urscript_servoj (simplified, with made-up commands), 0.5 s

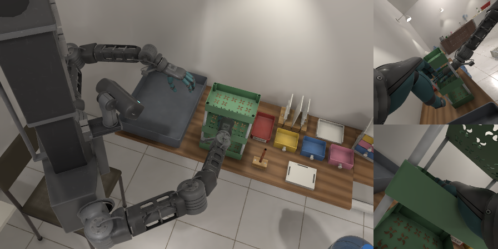R joints 95 4 -119 59 38 -1 71, 724 140 112, 36 38 -85, 55 65 53, 30, tips 56 104 74, 27 143 97, 4 155 100, -18 144 99. L joints 136 79 -121 112 -66 41 167, 545 277 303, 30 -25 -92, -69 61 -39, 68, tips 15 -7 125, 21 -89 126, 4 -90 126, -13 -91 122. Torso joints 209. Base. Camera 61 -747 1500, 28 55 -79, 92 -38 6
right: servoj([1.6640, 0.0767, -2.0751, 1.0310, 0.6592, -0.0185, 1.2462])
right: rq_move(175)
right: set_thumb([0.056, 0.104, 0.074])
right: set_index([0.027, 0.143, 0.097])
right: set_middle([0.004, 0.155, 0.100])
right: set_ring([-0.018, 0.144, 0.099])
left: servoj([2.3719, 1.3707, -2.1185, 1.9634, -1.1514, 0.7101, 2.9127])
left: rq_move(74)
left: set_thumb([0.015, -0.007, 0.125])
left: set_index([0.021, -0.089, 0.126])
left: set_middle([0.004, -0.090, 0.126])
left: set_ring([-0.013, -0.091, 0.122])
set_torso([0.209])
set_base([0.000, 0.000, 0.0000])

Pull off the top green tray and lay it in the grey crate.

right: servoj([1.5913, 0.0907, -2.0245, 1.0352, 0.6145, -0.0396, 1.2094])
right: rq_move(215)
right: set_thumb([0.055, 0.104, 0.074])
right: set_index([0.026, 0.128, 0.111])
right: set_middle([0.005, 0.152, 0.103])
right: set_ring([-0.018, 0.140, 0.102])
left: servoj([2.4245, 1.2253, -2.0551, 1.8302, -1.0354, 0.7984, 2.9299])
left: rq_move(171)
left: set_thumb([0.015, -0.024, 0.125])
left: set_index([0.021, -0.070, 0.126])
left: set_middle([0.004, -0.071, 0.126])
left: set_ring([-0.013, -0.071, 0.122])
set_base([0.000, 0.000, -0.0002])
